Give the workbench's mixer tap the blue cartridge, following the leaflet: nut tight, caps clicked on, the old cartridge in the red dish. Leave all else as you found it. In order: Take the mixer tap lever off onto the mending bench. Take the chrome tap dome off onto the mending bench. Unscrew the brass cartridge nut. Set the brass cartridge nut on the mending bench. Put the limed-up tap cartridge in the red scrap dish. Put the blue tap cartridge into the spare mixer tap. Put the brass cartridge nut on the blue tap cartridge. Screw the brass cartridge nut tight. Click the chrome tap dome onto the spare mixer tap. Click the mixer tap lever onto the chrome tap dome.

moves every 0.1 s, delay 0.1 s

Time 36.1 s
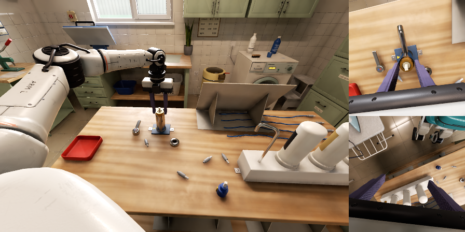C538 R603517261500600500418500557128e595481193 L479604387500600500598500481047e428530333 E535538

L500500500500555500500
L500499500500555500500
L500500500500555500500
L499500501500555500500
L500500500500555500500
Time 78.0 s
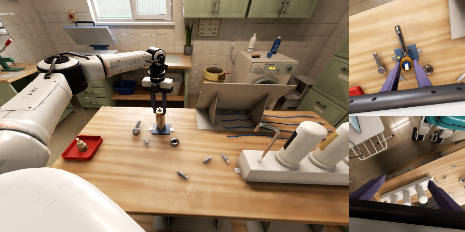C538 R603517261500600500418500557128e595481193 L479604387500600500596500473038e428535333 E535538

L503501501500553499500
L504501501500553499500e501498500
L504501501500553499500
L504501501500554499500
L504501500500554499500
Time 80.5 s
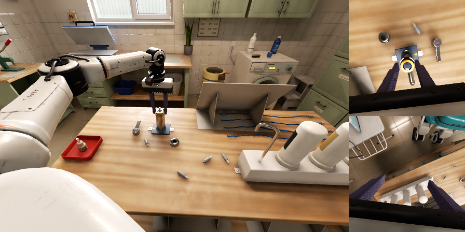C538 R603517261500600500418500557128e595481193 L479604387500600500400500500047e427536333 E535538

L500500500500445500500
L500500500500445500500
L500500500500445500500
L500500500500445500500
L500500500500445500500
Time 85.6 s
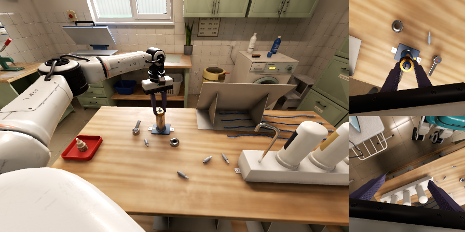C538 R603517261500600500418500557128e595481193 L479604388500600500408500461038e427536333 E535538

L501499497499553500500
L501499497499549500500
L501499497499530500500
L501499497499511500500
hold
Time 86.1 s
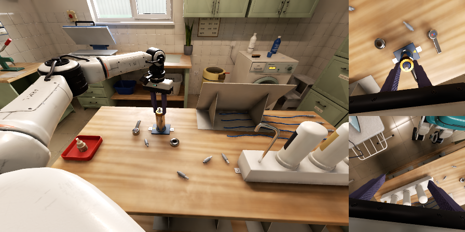C538 R603517261500600500418500557128e595481193 L479604388500600501407500536038e427536333 E535538

hold
L500499499500500500500
hold
hold
hold
L500500500500500500500
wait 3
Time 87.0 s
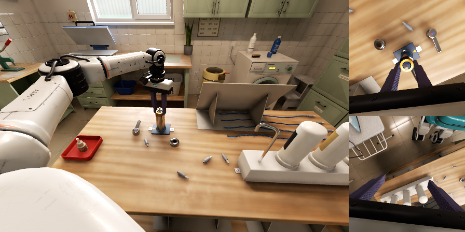C538 R603517261500600500418500557128e595481193 L479605388500600501407500537038e427536333 E535538

L500500500500500500510
L500500500500500500509
hold
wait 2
L500500499500494500500
L500500498499486500500
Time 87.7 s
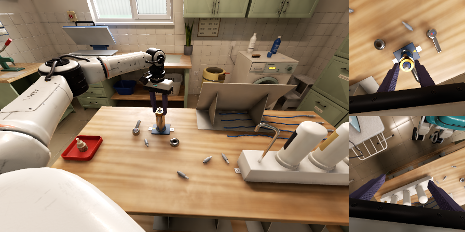C538 R603517261500600500418500557128e595481193 L479605388500600501407500537047e427536333 E535538

L500500498499473500500
L500500499500457500500
L500500500500448500500
L500500500500445500500
L500500500500445500500
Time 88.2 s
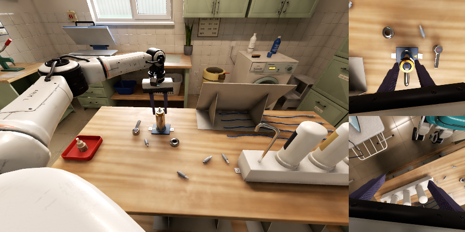C538 R603517261500600500418500557128e595481193 L479605387500600500403500477047e427537333 E535538

L500500500500445500500
L500500500500445500500e501495500
L500500500500445500500
L500499500501445500500
L500500500500445500500
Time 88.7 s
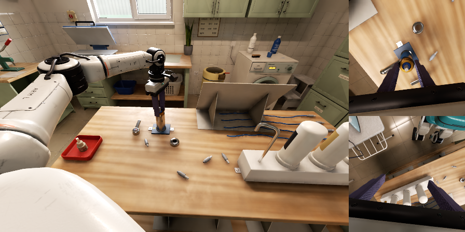C538 R603517261500600500418500557128e595481193 L479604387500600500470500405047e427535333 E535538

L500500500500445500500
L500500500500445500500
L500500500501445500500
L500500500501444500500
L500500500500445499500
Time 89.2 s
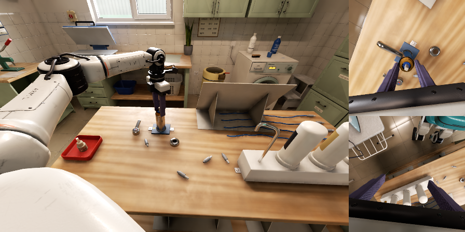C538 R603517261500600500418500557128e595481193 L479604387500600500567500426047e427535333 E535538

L500500500500445499500e499498500
L500500500500445500500
L500500500500445500500
L500500500500445500500
L500500500500445500500
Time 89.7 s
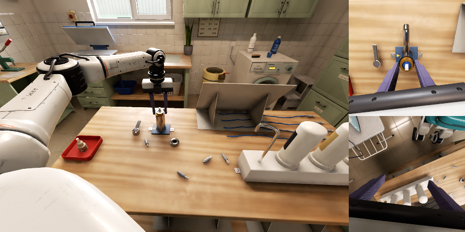C538 R603517261500600500418500557128e595481193 L479605387500600500598500520047e427535333 E535538

L500500500500445500500e501495500
L500500500500445500500
L500499500500459500500
L500500500500481500500
hold
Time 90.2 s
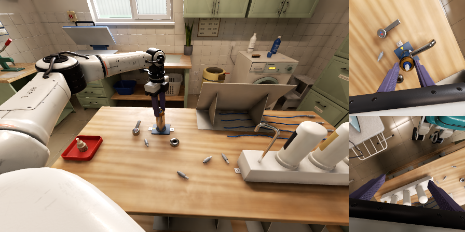C538 R603517261500600500418500557128e595481193 L479605387500600500540500592047e427534333 E535538

L500500500500500500480
hold
hold
hold
hold
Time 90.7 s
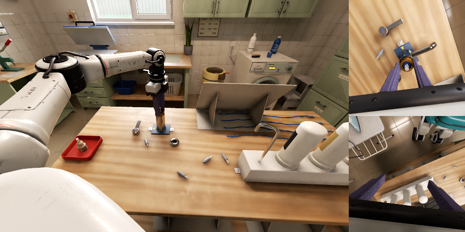C538 R603517261500600500418500557128e595481193 L479605387500600501536499593038e427534333 E535538

L500500499499514500500
L500500499499535500500
L500500499499548501500
L500500499500552501500
L500500499500552501500
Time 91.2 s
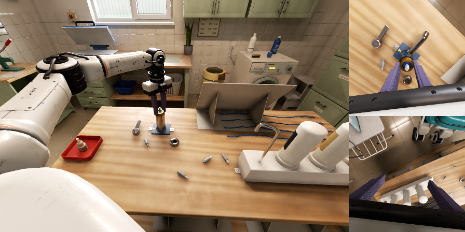C538 R603517261500600500418500557128e595481193 L479605387500600501578500562038e427535333 E535538

L500500499499552500500
L500500500499552500500
L500500500500552501500
L501500500500552500500
L501500500500553500500e501498500
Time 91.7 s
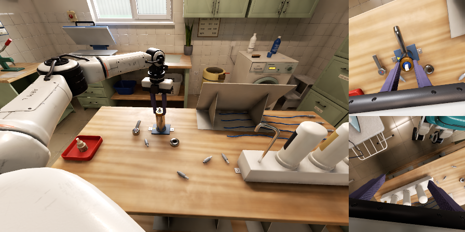C538 R603517261500600500418500557128e595481193 L479605387500600500595500469038e427536333 E535538

L501500500500553500500
L501500500500552500500
L501500499500552500500
L501499499500552500500
L502499499500552500500
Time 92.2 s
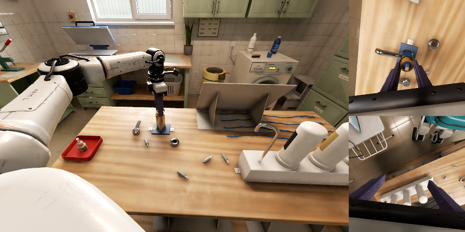C538 R603517261500600500418500557128e595481193 L479605387500600500527500404038e427536333 E535538

L502499499500552500500
L502499499500553500500
L502499499500553500500e499498499
L502499498500552500500
L501499498500552500500
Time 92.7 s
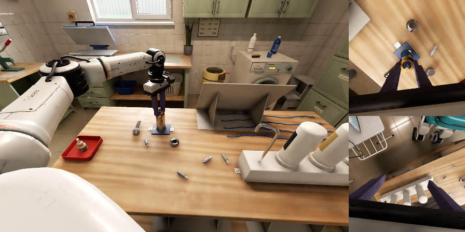C538 R603518261500600500418500557128e595482193 L479605387500600500435500424038e427537333 E535538

L501499498500553500500
L501499498499553500500
L501499498499552500500
L501499498499552500510
L501499498499539500509
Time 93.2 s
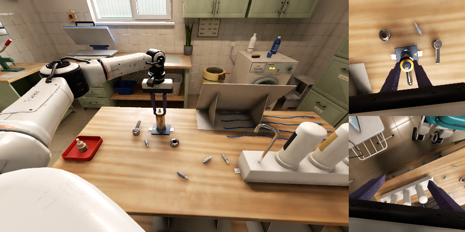C538 R603518261500600500418500557128e596482193 L479605388500600501401500511038e427538333 E535538

L500499498499518500500
hold
hold
L500499499500499500500
L500500500
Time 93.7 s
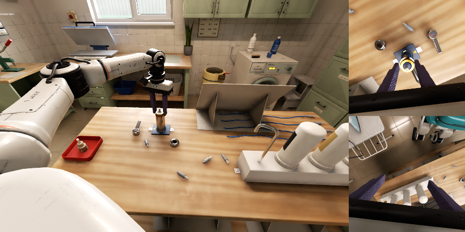C538 R603518261500600500418500557128e595482193 L479605387500600500407500537047e427538333 E535538

L500500500500495500500
L500501500500487500500
L500501500500473500500e501496500
L500501500500457500500
L500500501500448500500
